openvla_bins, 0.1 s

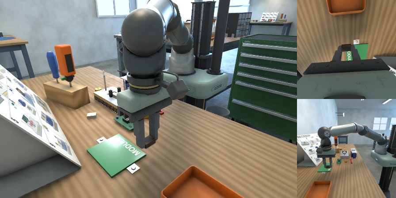R -3 88 413, 2 91 42, -74 30 -61, 29. Base. Camera 321, -2 -91 -42

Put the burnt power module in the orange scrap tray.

128 128 128 128 128 128 0 128 150 128
